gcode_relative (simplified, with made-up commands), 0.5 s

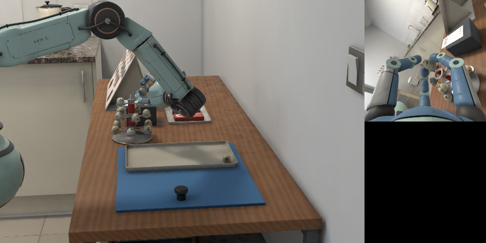R 532 42 182, -4 100 -3, 11 -3 -99, 23, tips 0 -18 146, 19 8 146, -18 8 146. Base. Camera -391 -1524 637, 54 79 -30, 82 -57 -1

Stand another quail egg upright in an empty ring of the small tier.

G91 G1 X-10.7 Y1.5 Z-21.1 A-0.3 B0.4 C4.0 S7.6
